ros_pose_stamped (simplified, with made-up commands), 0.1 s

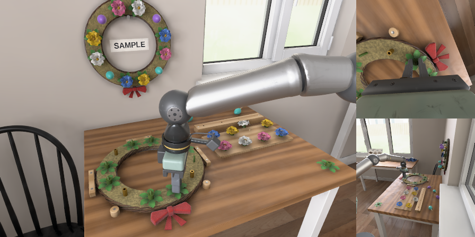R 691 262 41, 0 0 -100, -33 95 0, 15. Base. Camera 483 645 454, 42 -79 -45, -88 -47 0
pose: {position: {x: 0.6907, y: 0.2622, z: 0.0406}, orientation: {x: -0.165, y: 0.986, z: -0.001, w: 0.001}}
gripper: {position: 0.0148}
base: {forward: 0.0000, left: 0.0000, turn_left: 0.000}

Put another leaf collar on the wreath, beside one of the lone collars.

pose: {position: {x: 0.6906, y: 0.2621, z: 0.0388}, orientation: {x: -0.165, y: 0.986, z: -0.001, w: 0.001}}
gripper: {position: 0.0268}
base: {forward: -0.0001, left: -0.0001, turn_left: 0.000}
